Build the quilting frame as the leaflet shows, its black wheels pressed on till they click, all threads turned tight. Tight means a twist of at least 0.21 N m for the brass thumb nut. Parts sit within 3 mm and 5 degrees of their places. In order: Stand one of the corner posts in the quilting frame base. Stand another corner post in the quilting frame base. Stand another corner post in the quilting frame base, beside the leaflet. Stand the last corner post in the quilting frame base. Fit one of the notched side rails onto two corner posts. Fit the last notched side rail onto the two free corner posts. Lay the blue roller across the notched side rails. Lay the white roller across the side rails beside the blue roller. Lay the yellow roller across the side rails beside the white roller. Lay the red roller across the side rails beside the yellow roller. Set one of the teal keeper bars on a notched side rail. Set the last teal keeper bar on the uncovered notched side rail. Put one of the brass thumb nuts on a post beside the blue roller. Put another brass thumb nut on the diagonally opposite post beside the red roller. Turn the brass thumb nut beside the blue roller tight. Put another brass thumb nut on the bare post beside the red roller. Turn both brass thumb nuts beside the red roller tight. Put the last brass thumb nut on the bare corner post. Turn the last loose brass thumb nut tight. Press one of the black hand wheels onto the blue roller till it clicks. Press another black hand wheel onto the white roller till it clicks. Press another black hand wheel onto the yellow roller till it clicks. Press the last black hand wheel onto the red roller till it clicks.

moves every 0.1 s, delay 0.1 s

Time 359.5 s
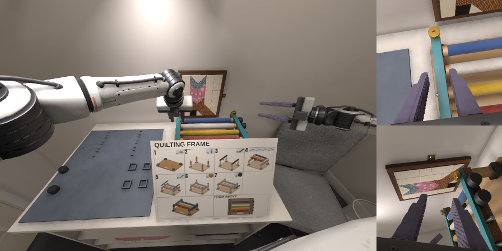C540 R585580378427525564502594466044e633540263 L486594372498587550600500503037e438525283 E483540

R500497500
hold
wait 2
R500500500
B500500503
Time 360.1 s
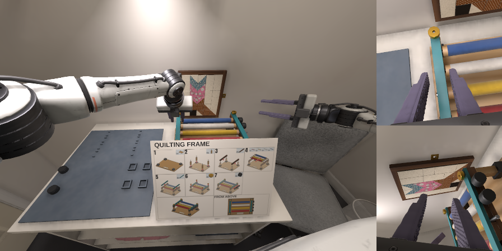C540 R585579378427525564502594466044e633540263 L486594372498587550600500503037e438525282 E483540

B500500511
B500500523
R498500501 L498500500 B500500535
B500500546
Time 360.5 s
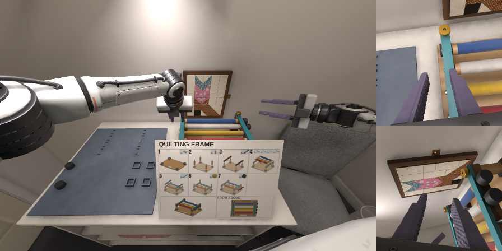C540 R585579378427525564502594466044e633540263 L486594372498587550600500503037e438525282 E483540

L498500500 B500500555
R499500500 B500500563
B500500570
B500500574
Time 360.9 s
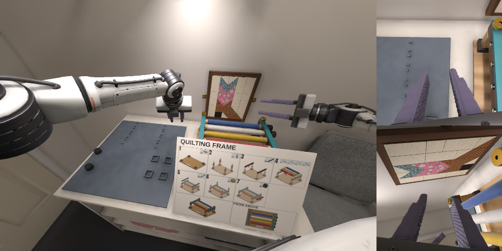C540 R584579378427525564502594466044e633540263 L486594372498587550600500503037e437525282 E483540

L499500500 B500500576
R500500500 B500500577
B500500575
B500500572
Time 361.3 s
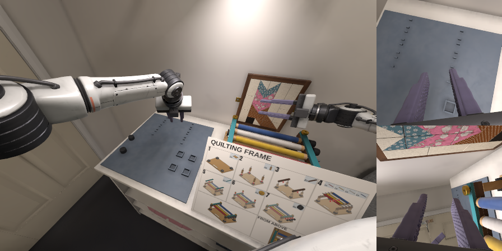C540 R584579378427525564502594466044e633540263 L486594372499587550600500503037e437525282 E483540

B500500566
L501500500 B500500559
B500500550
B500500540
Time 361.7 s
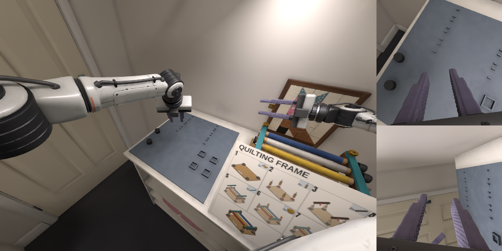C540 R584579378427525564502594466044e633540263 L486594372499587550600500503037e437525282 E483540

R502500499 L501500500 B500500529
B500500518
R503500499 L502500500
hold
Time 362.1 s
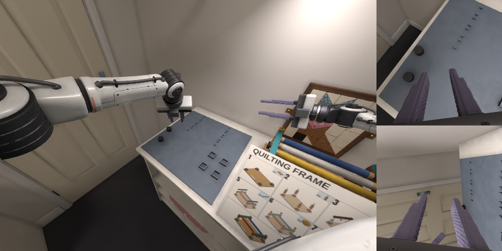C540 R585579378427525564502594466044e633540263 L486594372499587550600500503037e438525282 E483540

R501500500
hold
hold
R485504500502497495500 L490500488498499500500
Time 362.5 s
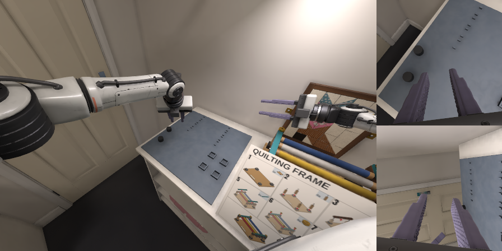C540 R585579378427525564502594466044e633540263 L486594372499587550600500503037e438525282 E483540

R469509500503495490500 L479500475497498499500
R456513501504493487500 L470499466496497499500
R451514501505492485506 L466500460494496499500e458484486
R451515501505492484500 L466500459494496499500e459484483
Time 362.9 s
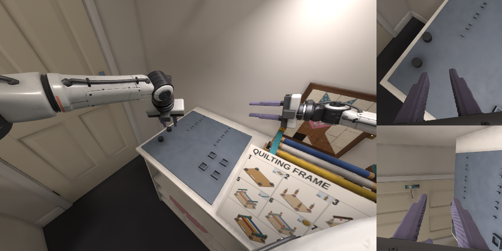C540 R568584378427535558522594472044e631540268 L475594358498589545600499507037e422519278 E483540

R451515500505492484500 L465501458493496499500e460488481
R450515501505491484500 L464501457493496499500e461491479
R450515501505491484500 L464500458493496499500e462492477
R451516501505492484500 L465500458493496499500e464494475
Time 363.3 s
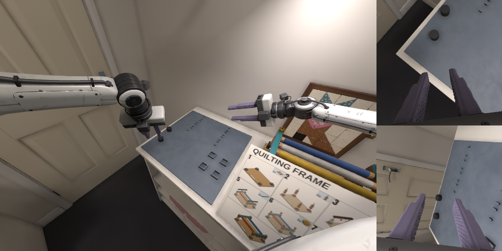C540 R546591378429548552547587484050e627541278 L460594340497593537599498513037e405515269 E483540

R452515501505492483500 L465500458493496499500e465496473
R452515501505492483500 L465501458494496499500e466497471
R452515502505492484500 L465500458494496499500e468498469
R452516502505492484500 L465500457493497499500e469500466
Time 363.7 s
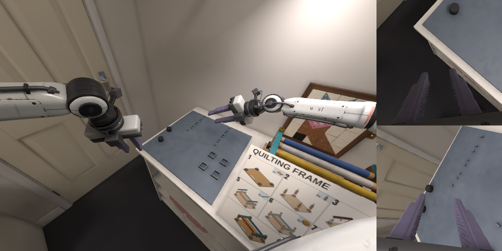C540 R525598379436561547568573497050e616536293 L445594322497596529598497519037e389513256 E483540

R453515502505492484500 L465500458493497499500e471502464
R453515502506492484500 L465500458493496499500e473504463
R453515502506491483500 L465500458493496499500e475506461
R452514503505491484500 L465500458494496499500e477507458
